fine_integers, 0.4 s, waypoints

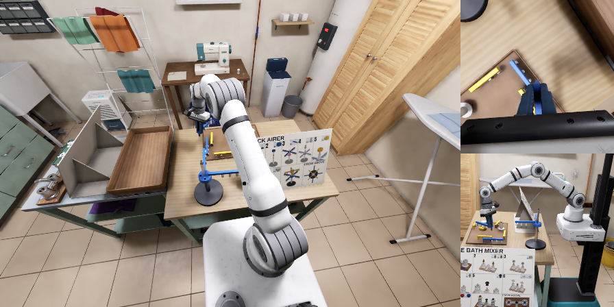R 677 210 147, -17 12 -98, 56 83 1, 11. Base. Head -9 51. Camera -1 138 756, 62 -10 -78, -16 -99 0
67743,20998,14671,-8601,-28161,-975,1085,0,0,0,-1572,8911

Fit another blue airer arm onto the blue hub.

60641,22723,16650,-1979,-29345,-234,0,-9,0,0,-1550,8907
